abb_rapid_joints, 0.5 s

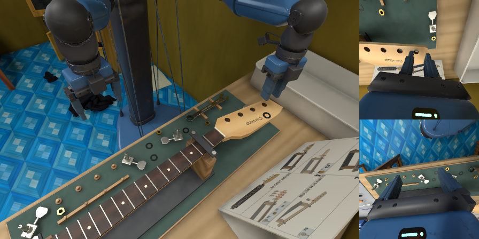R joints 33 -14 126 0 -112 -33, 295 -354 193, 0 0 -100, 0 100 0, 94. L joints -17 22 82 0 -99 -4, 563 62 188, 8 -3 -100, 37 93 0, 28. Torso joints 830. Base. Camera 697 -456 605, -44 44 -78, 66 75 6
T_ROB_R: MoveAbsJ [32.7,-14.2,125.9,0.1,-111.7,-32.7], vmax, fine, tool0;
T_ROB_R: g_MoveTo 94.0;
T_ROB_L: MoveAbsJ [-17.5,22.0,81.7,0.4,-98.9,-3.9], vmax, fine, tool0;
T_ROB_L: g_MoveTo 28.4;
Set_torso [830.0];
Set_base [0.0,0.0,0.0];

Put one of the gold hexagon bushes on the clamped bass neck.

T_ROB_R: MoveAbsJ [32.7,-14.2,125.9,0.0,-111.6,-32.6], vmax, fine, tool0;
T_ROB_L: MoveAbsJ [-7.3,17.0,84.0,9.0,-94.8,-55.0], vmax, fine, tool0;
